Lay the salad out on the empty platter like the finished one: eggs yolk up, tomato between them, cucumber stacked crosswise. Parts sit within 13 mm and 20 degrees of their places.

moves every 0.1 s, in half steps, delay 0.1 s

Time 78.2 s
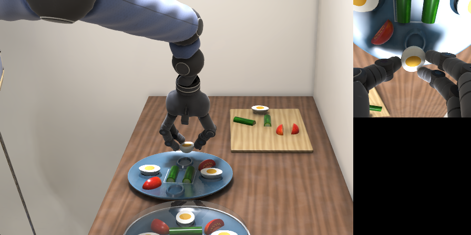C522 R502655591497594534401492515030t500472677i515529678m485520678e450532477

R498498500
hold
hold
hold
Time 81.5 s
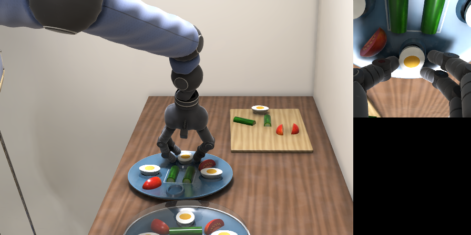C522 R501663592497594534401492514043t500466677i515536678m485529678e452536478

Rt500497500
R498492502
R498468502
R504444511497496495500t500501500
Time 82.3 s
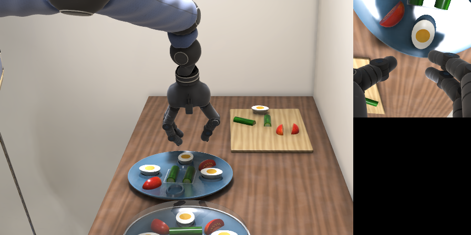C522 R510649604511597521401511502047t500464677i515535678m485534678e466530495

R568488608469454460500e587526628
R571490610477446471500e571502625
R575494611481442482500e557494614
R577496613482438487500e547492610
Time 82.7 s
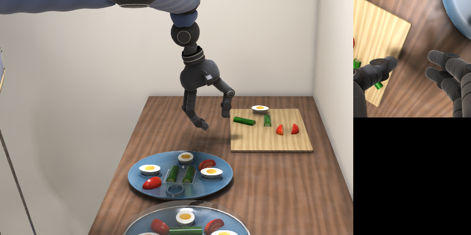C522 R526647627530595509413531463047t500464677i515535678m485534678e482532521

R577498615484438489500
R577498612483440491500
R567502600478450496500
R558502584474462497500
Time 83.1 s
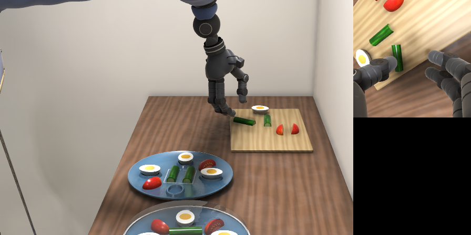C522 R543647651531595510440528425047t500464677i515535678m485534678e490529548

R553502579472468499500e521484652
R548504572469474501500
R541506564469480501500
R540508562469484501500
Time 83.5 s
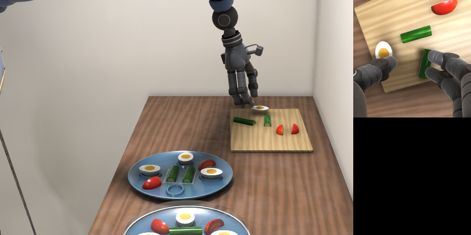C522 R555649667528596496459508409047t500464677i515535678m485534678e493526580

R536514557474486499500
R530522550480488498500
R520524534488492498500
R509514516
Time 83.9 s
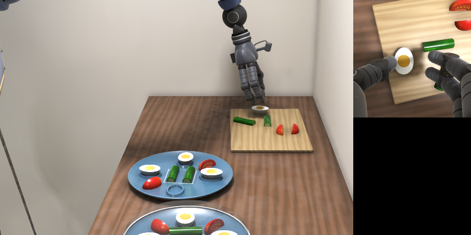C522 R562653678528594482468492405047t500464677i515535678m485534678e491531605

hold
hold
hold
R497506506
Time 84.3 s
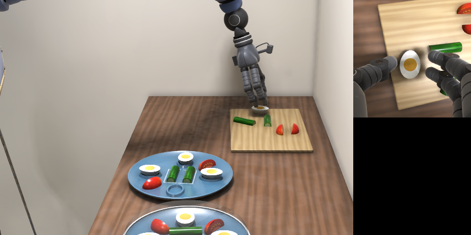C522 R563654679529594482469491405047t500464677i515535678m485534678e491531606

R497516508500502500500
R497524506
R498524502
R496518499
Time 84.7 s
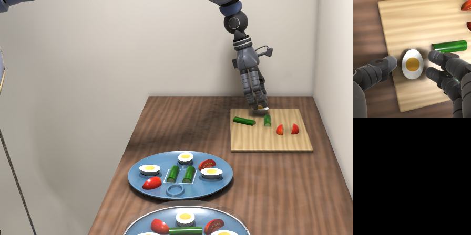C522 R563659680529594482468491406047t500464677i515535678m485534678e491535608

R496510499
R498504502
R498500502
hold
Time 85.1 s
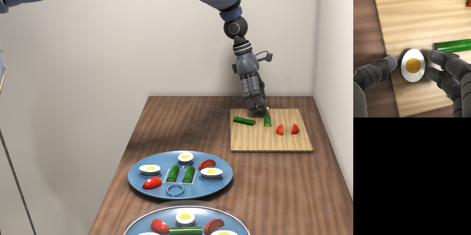C522 R563661680529594482468491406047t500464677i515535678m485534678e491536608

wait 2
Rt500504500i500495500m500495500
Rt500505500i500494500
Rt500505500m500495500
Rt500505500i500494500m500494500
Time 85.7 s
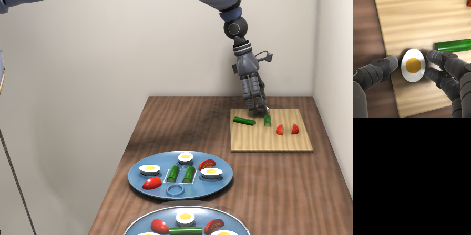C522 R563661680529594482468491406039t500468677i515530678m485530678e491536608

Rt500505500i500494500m500495500
Rt500501500i500494500m500499500
Rt500499500i500494500
Ri500494500
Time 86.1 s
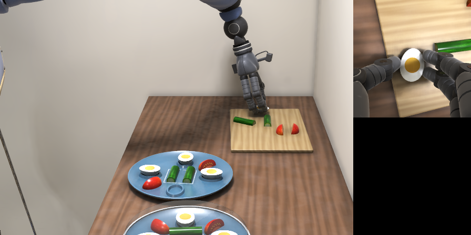C522 R563661680529594482468491406033t500470677i515524678m485528679e491536608

Ri500494500
Rt500505499i500499499m500497499
R498494502m500496499
R498474502t500506499i500499499
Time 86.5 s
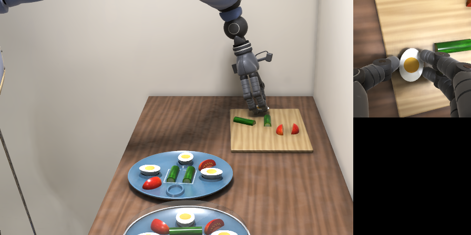C522 R563661680529594482468491406032t500469677i515521679m485528678e491536608

R493454495t500504499i500498499e499474496
R476444463508506499500e505450440
R458448429516514499500e510448380
R453464412521516498500
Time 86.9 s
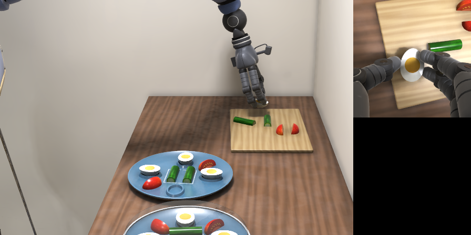C522 R560652674529594484465495406031t500471677i515520677m485528678e492525593

R454480419525516498500
R457488423526516501500
R455490421526520501500
R452492418527522499500
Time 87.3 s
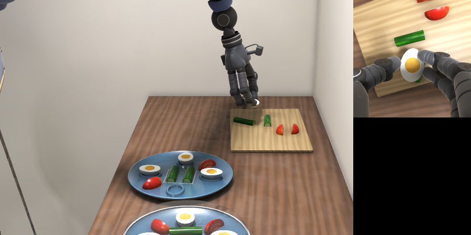C522 R550648656530595498454513412030t500471677i515520677m485528678e491524559

R449494411527526499500
R441494398522532500500e463520355
R436496391518538501500e457512368
R437496389513542504500
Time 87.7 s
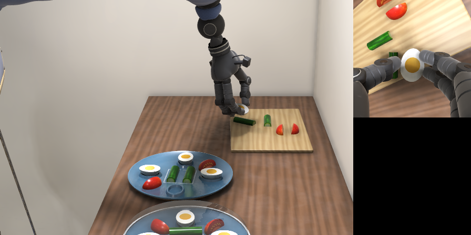C522 R539647635533594509436529428030t500471677i515520677m485528678e483526527

R437496389509544506500
R438496391507544505500
R440498394507544505500e449496411
R440498392507544505500e444492415
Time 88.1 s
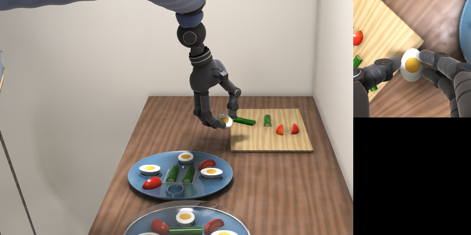C522 R525647610532594506416532456030t500471677i515520677m485528678e472527504

R437498389503544509500e445498421
R437500389491544519500e464494451
R441502390481542529500e486488485
R446504395473540538500e505470515
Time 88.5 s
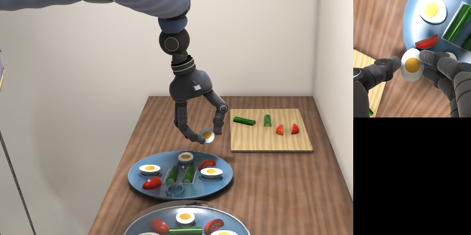C522 R512647585524597496404523486030t500471677i515520677m485528679e463526493

R446508395468538541500e520436548
R446512395469534537500e519438550
R451514402472528530500e515452541
R462522428482518519500e509480520
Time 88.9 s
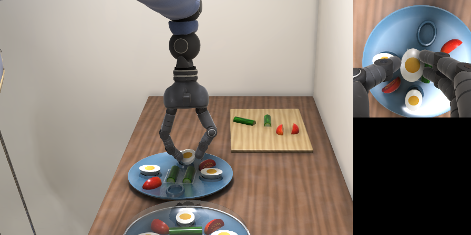C522 R499650561493596474401496511030t500471677i515520677m485528679e465514499

R477522457490510508500
R487514479
R497502495
hold
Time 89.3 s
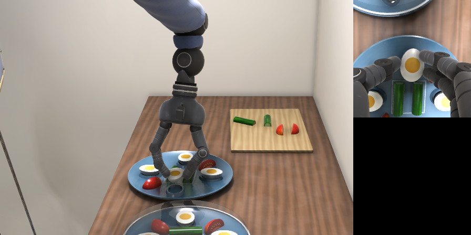C522 R495655553486594469402491518030t500471677i515520677m485528679e465514499

hold
R496506501
R496516499
R498524500
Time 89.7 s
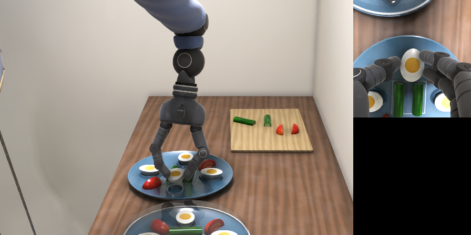C522 R495656553486594469402491518030t500471677i515520677m485528679e466516500

R498528502
R498522502
R498512502
hold
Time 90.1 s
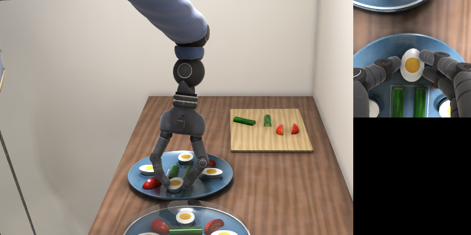C522 R495662553485594469402491518030t500471677i515520677m485528679e468519501

R496500501
hold
R498500502
R498498502
hold
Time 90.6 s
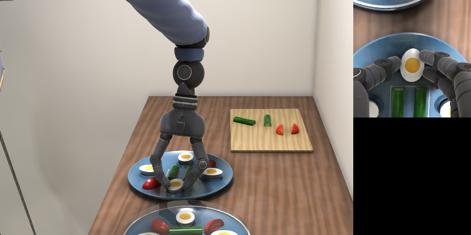C522 R495662553486594469402491518030t500471677i515520677m485528679e468519501

hold
hold
R498496502
hold
hold
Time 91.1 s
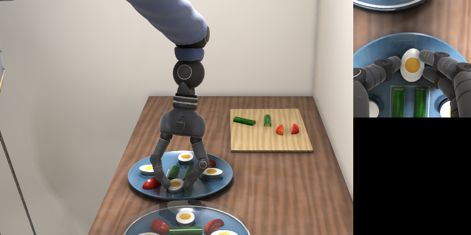C522 R495662553486594469402491517030t500471677i515520677m485528679e468519501

hold
Rt500502499
R498498502t500501500m500498500
R498500502t500499500m500501500
Rt500498500i500502500m500502500
Rt500497500i500504500m500503500
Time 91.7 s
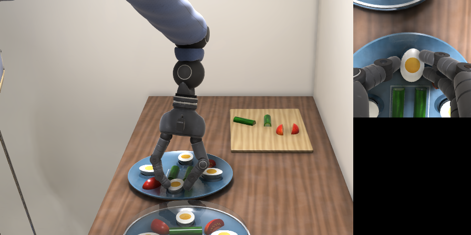C522 R495662553486594469402491518031t500470677i515520677m485529679e468519501

Rt500496500i500505500m500504500
Ri500510501m500504500
Ri500509501m500502500
hold
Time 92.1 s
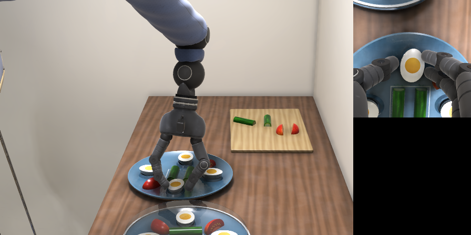C522 R495662553486594469402491517041t500466677i515527678m485533679e468519501

Ri500504500m500499499
hold
R498482502
R498458502
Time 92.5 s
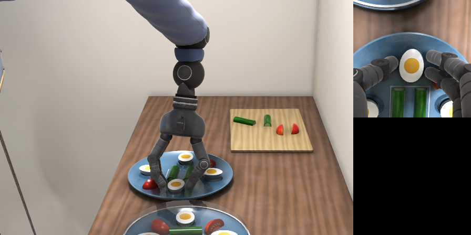C522 R495662553486594469402491517044t500466677i515532678m485532678e467518500

R517442519503500492500
R544440549511502482500
R564452571522504469500e476484473
R577468581533506455500e464508451
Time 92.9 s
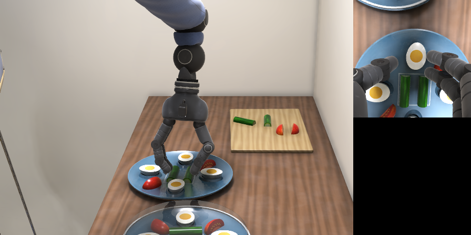C522 R502651560495597475402499518044t500466677i515532678m485532678e463513497

R576482583533506451500e465552435
R573488578530506457500
R577492579527508464500
R584494586520512477500
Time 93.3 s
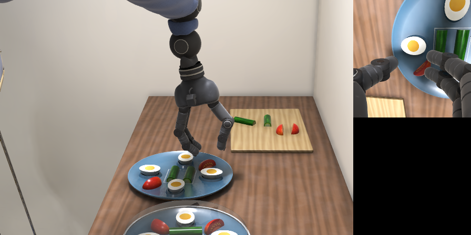C522 R520647578525597496407525526044t500466677i515532678m485532678e460521491

R587496591514514488500e548510560
R589496593511514494500e554506573
R589496593511514496500e553510577
R588498589511514496500e549514576
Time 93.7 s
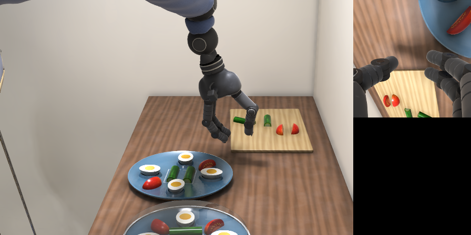C522 R540647598532595503412529538044t500466677i515532678m485532678e472522507

R588500589513514498500e548516582
R592500590515514507500
R592502590520512516500
R593504590526508523500
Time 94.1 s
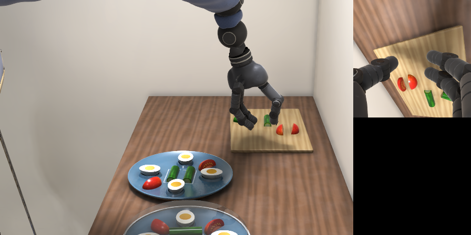C522 R560647617529595509416521550044t500466677i515532678m485532678e483526526

R590510585532506524500e537552578
R587514583531504522500
R574518572525504517500
R550526552517502509500
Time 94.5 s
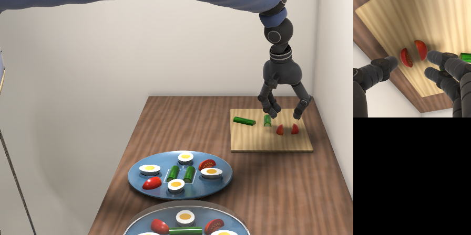C522 R579650636511595528417494555044t500466677i515532678m485532678e490537545

R527524529
R508512512502502498500
hold
R496498501
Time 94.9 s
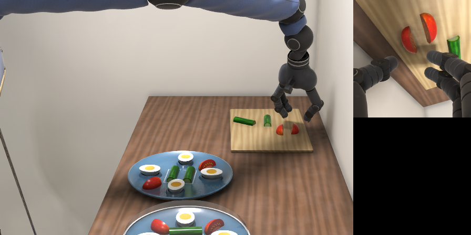C522 R585654642509594533418488556044t500466677i515532678m485532678e492541549

hold
hold
hold
hold
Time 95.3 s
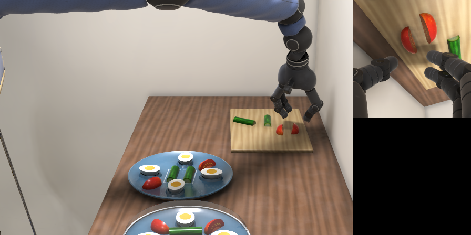C522 R585654642509594533418488556044t500466677i515532678m485532678e492541549

R498498500
hold
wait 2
Rt500505500i500495500m500495500
hold
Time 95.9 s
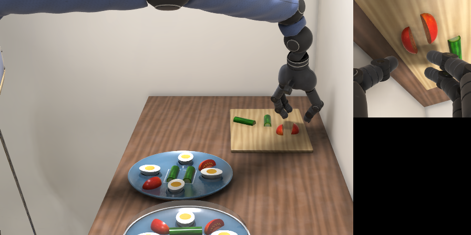C522 R585655642509594533418488556044t500466677i515532678m485532678e492541549

Rt500505500
Rt500505500i500495500m500496500
Rt500505500i500495500m500496500
Rt500501500i500499500m500499500
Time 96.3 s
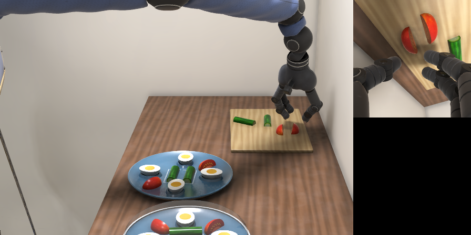C522 R585655642509594533418488556031t500472677i515526678m485527678e492541549

Rt500503499i500498500m500498500
Rt500501500
R498500500t500502500m500499500
R501510496500502500500t500504499i500497499m500497499
R503520496500504500500t500501500i500499500m500499500
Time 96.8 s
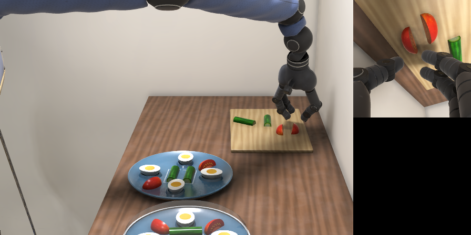C522 R585655641509594533418488556026t500475676i515524678m485524678e492542549

R502526498
R500524500t500498501
R498518502
R496510501
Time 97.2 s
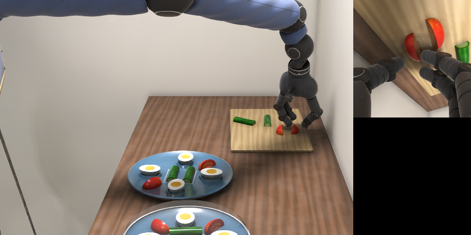C522 R586661641510594533419488557024t500476677i515523678m485524678e492546550

hold
hold
R498500502
hold
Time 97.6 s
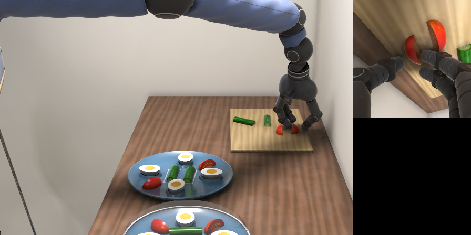C522 R586662641510594533419489557024t500476676i515523678m485524678e492546550

Rt500505500i500496500m500496500
hold
Ri500496500m500496500
Rt500505500i500496500m500496500
Rt500504500i500496500m500496500
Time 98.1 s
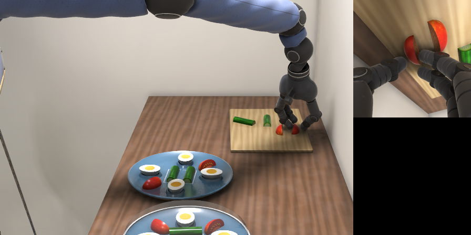C522 R586662641510594533419489557015t500481676i515519678m485519678e492546550

Rt500504500i500496500m500496500
R498498502t500505500i500495500m500496500
Rm500496500
Rt500499500i500499500m500496500
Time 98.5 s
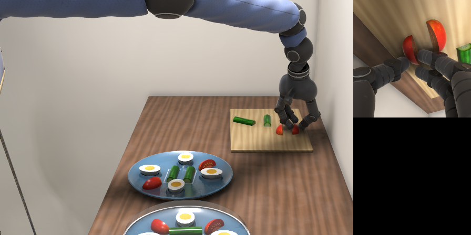C522 R586662641510594533419488557007t500486677i515517678m485515678e492546550

Rt500499500m500496501
Rm500496501
Rm500495500
Rt500502499i500498499m500499499
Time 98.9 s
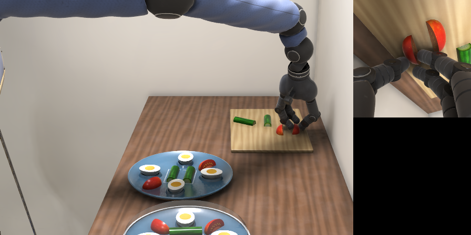C522 R586662641510594533419488557006t500484677i515517678m485510679e492546550

Rt500505498i500497499m500498498
R498490502
R498468502
R486446489497498495500t500501500i500496499
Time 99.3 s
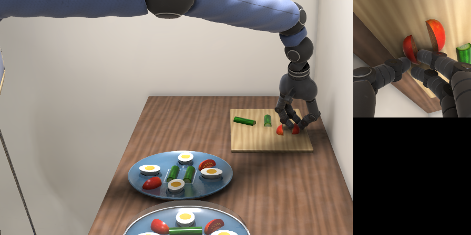C522 R586660641510594533419488557003t500487676i515517678m485508677e492544550

R456438460490494490500m500501500e484448444
R431446433481488480500e474438420
R415464420470484472500i500497499e468438419
R408478414465482469500t500502499
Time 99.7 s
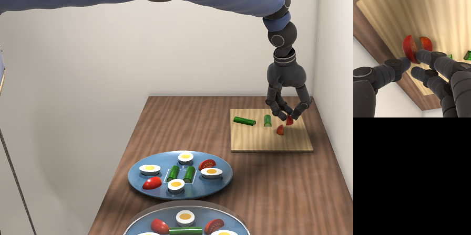C522 R574649628522595521414508551003t500486676i515516678m485509677e486531532

R408488412464478473500
R411494411469474482500
R411496409475470491500m500499500e460472428
R411496407480470500500t500503499e455476423
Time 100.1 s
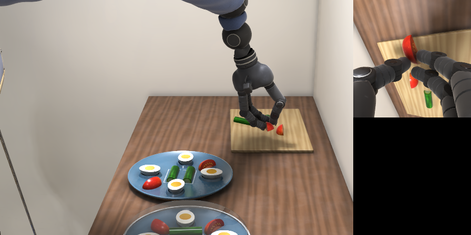C522 R554647607535594505410532529003t500486676i515516678m485509677e477522515

R410498404481468503500e450486418
R411500407485468505500i500497499e444494415
R411500407490468512500e437502409
R413502407498468524500t500502499e430508406
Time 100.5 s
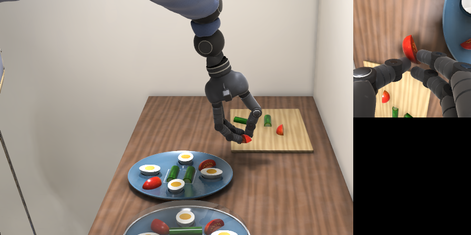C522 R535647586531595504405531503002t500487676i515516678m485508677e464519495

R416506403513466543500
R422508405523468555500e429556408
R427514410529472554500
R435524421526478545500
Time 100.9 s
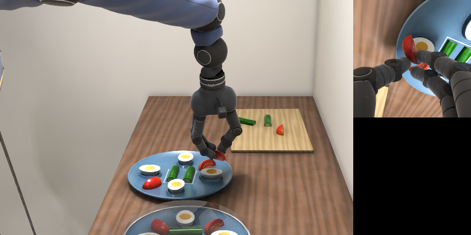C522 R517650566495598521402499482003t500487676i515516678m485508677e448528475

R453528447517486528500e477546471
R470526472508494514500e487544481
R486514489t500501500
R496502497
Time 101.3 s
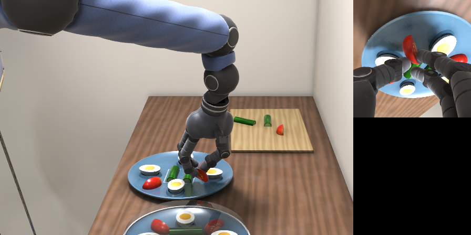C522 R509655558481594528404488475003t500487676i515516678m485508677e443535470

hold
hold
R498506500500496500500t500502499
R498516500500492500500
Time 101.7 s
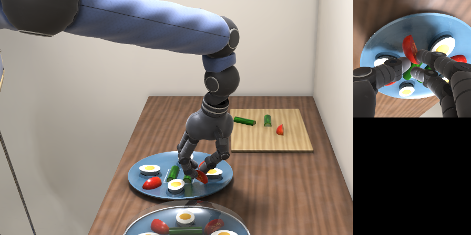C522 R509656557480594528404488474003t500486676i515516678m485508677e444535471

R498522500500494500500
R498524502
R498520502
R498512502
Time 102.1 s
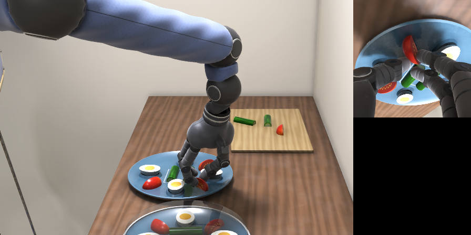C522 R509662557479594527405488471003t500486676i515516678m485508677e446537472

hold
hold
hold
hold
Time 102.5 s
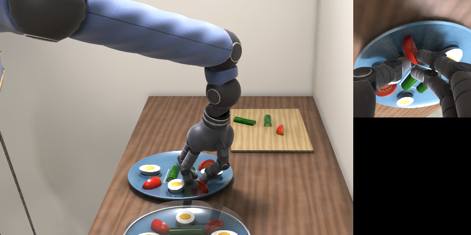C522 R509663557480594528405488471003t500487676i515516678m485508677e446538472

Rt500501500i500499500
Rt500499500i500499500
Rt500498500i500502500m500502500
Rt500497500i500503500m500503500
Rt500496500i500504500m500505500
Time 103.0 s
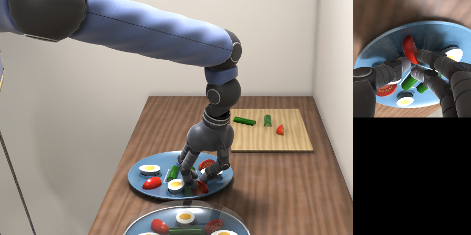C522 R509663557480594528405488471005t500485676i515517678m485509677e446538472

Rt500493500i500506500m500510501
Ri500503500m500509501
Ri500501500m500507501
Rm500504501
